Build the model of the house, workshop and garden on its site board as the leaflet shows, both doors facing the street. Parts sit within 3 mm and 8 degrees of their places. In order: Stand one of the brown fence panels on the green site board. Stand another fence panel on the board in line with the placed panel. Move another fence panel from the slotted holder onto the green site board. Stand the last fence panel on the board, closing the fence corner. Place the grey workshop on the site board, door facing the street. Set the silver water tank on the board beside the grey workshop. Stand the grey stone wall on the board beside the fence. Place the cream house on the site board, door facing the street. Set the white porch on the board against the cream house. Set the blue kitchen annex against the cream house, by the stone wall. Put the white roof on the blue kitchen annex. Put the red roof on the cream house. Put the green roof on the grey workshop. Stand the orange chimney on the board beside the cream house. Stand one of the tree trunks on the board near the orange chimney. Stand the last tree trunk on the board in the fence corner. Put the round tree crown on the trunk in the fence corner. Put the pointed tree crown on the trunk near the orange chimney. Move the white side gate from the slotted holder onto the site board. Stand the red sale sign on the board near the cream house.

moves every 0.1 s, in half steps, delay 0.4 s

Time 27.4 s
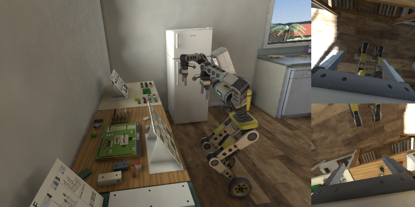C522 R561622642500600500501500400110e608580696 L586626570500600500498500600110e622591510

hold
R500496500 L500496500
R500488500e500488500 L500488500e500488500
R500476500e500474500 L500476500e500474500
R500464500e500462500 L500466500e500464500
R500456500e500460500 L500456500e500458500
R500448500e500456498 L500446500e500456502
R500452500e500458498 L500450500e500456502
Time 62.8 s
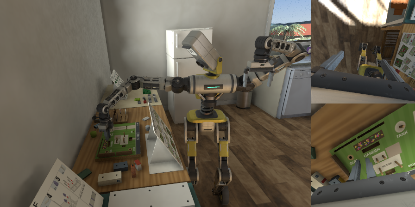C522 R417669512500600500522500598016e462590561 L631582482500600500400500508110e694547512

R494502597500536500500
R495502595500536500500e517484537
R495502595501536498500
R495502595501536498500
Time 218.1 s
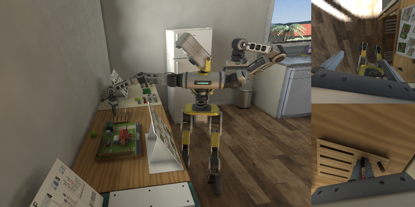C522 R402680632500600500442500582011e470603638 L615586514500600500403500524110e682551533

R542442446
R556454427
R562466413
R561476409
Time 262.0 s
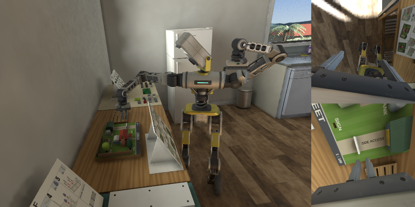C522 R432670584500600500400500491016e472601641 L615586514500600500403500524110e682550533

R466496602e523504520
R466498602502500500503e518504515
R466500600e512502510
R468502592e504504503
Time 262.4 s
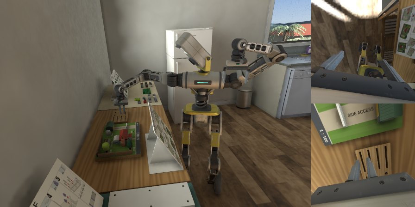C522 R425669607500600499400500491019e480601650 L616586514500600500403500524110e682550533

R472502578e502506500
R480508557
R487510536
R493508517
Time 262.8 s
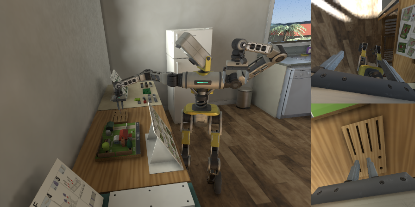C522 R418669629500600500400500491022e484601653 L616586514500600500403500524110e682550533

hold
hold
R500500500
hold
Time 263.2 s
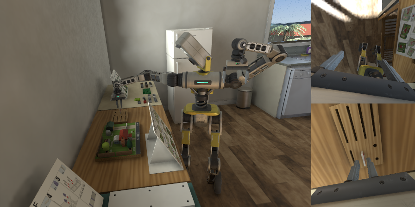C522 R414670640500600500400500491022e484603653 L616586514500600500403500524110e682550533

R500506500
R500518500
R498528500
R500528500
R500524498
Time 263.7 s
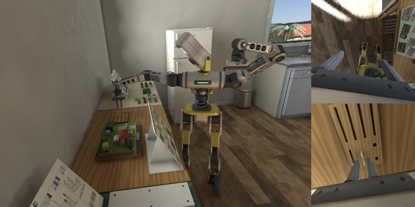C522 R414671640500600500400500491022e483603653 L616586514500600500403500524110e682550533

R500518500
R500512500
R500508500
R500504500
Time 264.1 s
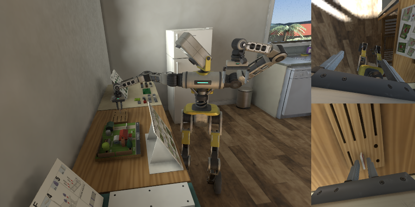C522 R414676640500600500400500491022e483605652 L615586514500600500403500524110e682550533

hold
hold
R500500500500498500478
hold
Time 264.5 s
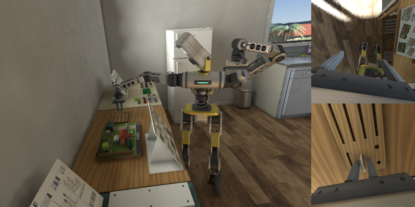C522 R414679640500600500400500491022e482606652 L616586514500600500403500524110e682550533

hold
hold
hold
hold
R500486500
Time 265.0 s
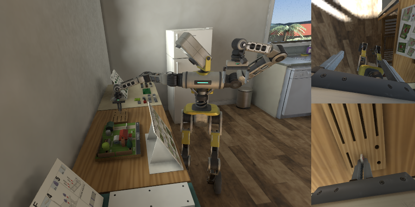C522 R414679640500600500401500490005e482606652 L616586514500600500403500524110e682550533

R503470496
R515460482
R529460464e519486518
R543472441
R554486422
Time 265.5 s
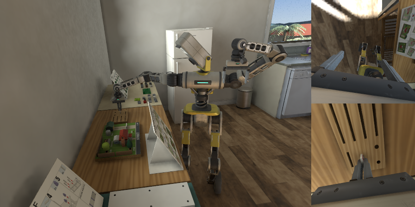C522 R414677640500600500401500490005e483605652 L615586514500600500403500524110e682550533

R558496413
R555500408e504498503
R551502407e493504495
R549500407e486502489
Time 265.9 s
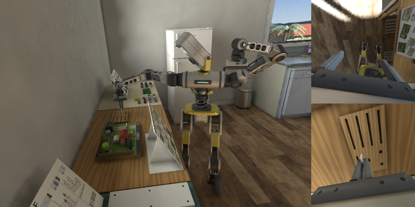C522 R421670630500600501401500490005e486602655 L615586514500600500403500524110e682550533

R547502405e478498484
R545502404e468498474
R541502404e463502467
R539502403e457504458
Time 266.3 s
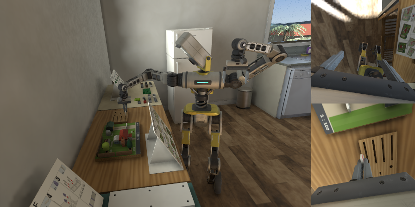C522 R432669610500600501401500490005e487600656 L615586514500600500403500524110e682550533

R538504401e452502449
R534504400500502500500e451504443
R530502402
R525504403
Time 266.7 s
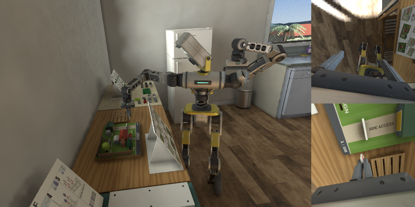C522 R442670590500600501401500490005e481600650 L616586514500600500403500524110e682550533

R521506414
R516508432
R510510455
R505512474
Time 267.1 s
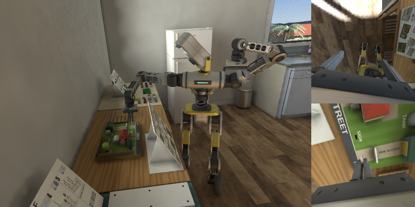C522 R449670568500600501400500491005e470601638 L615586514500600500403500524110e682550533

R500508490
hold
R500500500
hold
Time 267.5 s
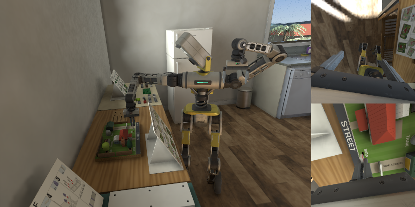C522 R452673555500600501400500491005e463601624 L615586514500600500403500524110e682550533

R500502500
R500508500
R500516500
R500518500
R500514500
R500512500
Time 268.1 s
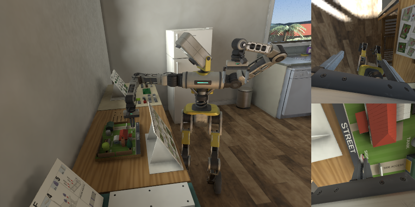C522 R452673554500600501400500491005e462601623 L616586514500600500403500524110e682550533

R500512502
R500510502
R500508502
hold
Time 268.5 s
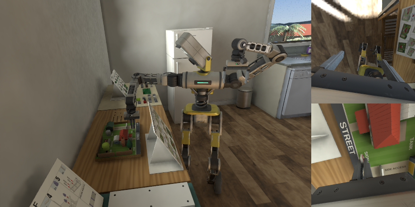C522 R452677554500600500400500491005e462601622 L616586514500600500403500524110e682550533

hold
R500500500500500500511
hold
R500500500
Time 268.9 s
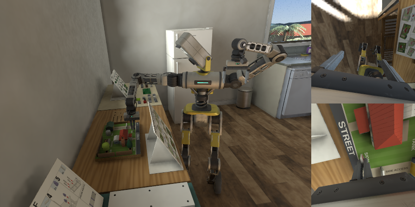C522 R452679554500600500400500491005e462601622 L616586514500600500403500524110e682550533

hold
R500498500
R500486500
R500470500
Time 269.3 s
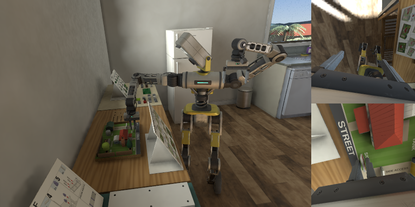C522 R452679554500600500400500491016e462601622 L615586514500600500403500524110e682550533

R500448500
R500428500
R500412498e508508512
R500404500
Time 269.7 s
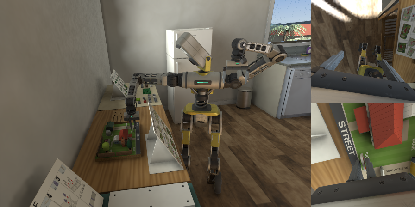C522 R452678554500600500400500491016e462600622 L615586514500600500403500524110e682550533

R500400500
R500404500500498500503
R500416498
R500432500502500500540
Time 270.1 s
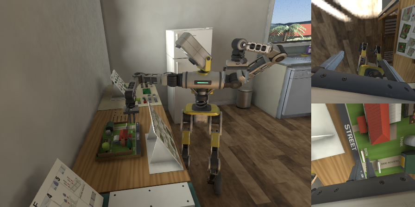C522 R452663554500600500400500491016e463601625 L616586514500600500403500524110e682550533

R500452500502500500540
R500472500500500500532
R500488500
R500496498
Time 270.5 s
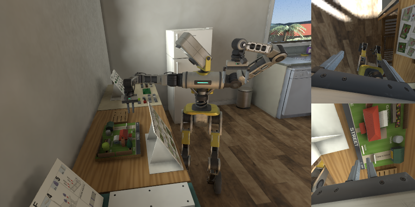C522 R452642554500600499401499490019e463601625 L616586514500600500403500524110e682550533

hold
R500500500
R500500498
R500496486496500499500
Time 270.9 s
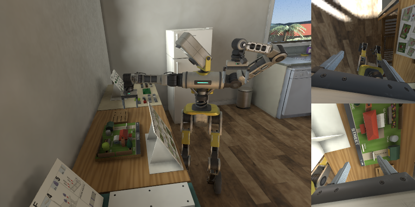C522 R452635554499600500400499490080e462600623 L616586514500600500403500524110e682550533

R504492468490500498500
R506492444480500497500
R507496424472500497500
R509500412466500496500
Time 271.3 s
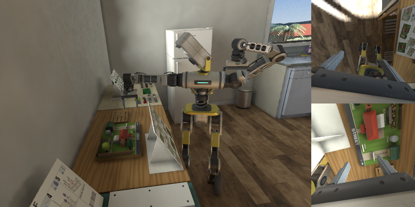C522 R452635554500600499400500490080e462600623 L616586514500600500403500524110e682550533

R510500410464500496500
R508500420468500496500
R506502432472500497500
R504504452480500498500
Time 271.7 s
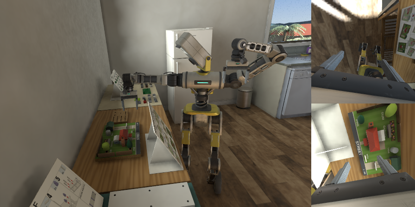C522 R454634540502599483400500490080e461600619 L616586514500600500403500524110e682550533

R503504470490500500500
R503502484
R501502494
hold
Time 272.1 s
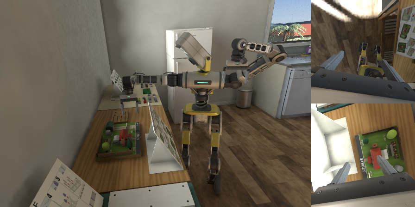C522 R455634524504592462401501490080e460599615 L616586514500600500403500524110e682550533

hold
hold
hold
hold
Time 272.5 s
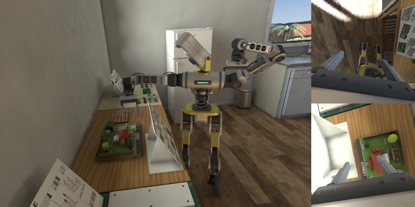C522 R456635521504592460401500490080e460599614 L616586514500600500403500524110e682550533

hold
hold
hold
hold
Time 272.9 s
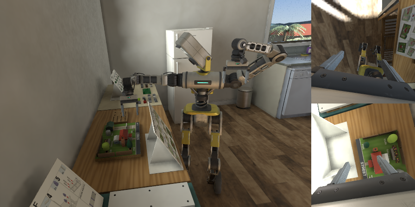C522 R456635521504591460401500490080e460599614 L616586514500600500403500524110e682550533

hold
hold
hold
hold
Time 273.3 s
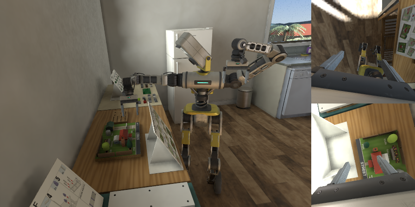C522 R456635521504591460401500490080e460599614 L615586514500600500403500524110e682550533

done
